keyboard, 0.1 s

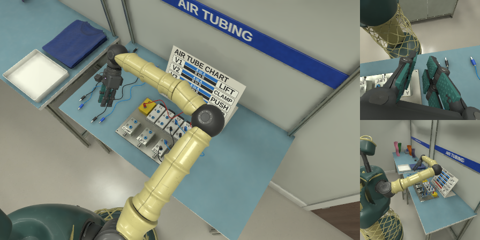R -348 958 558, -37 76 -53, -53 29 80, 23. Base. Camera 1191, 0 90 43, 100 0 0

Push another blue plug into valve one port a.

> a12 f19 w6 k1 q3 j5 z15
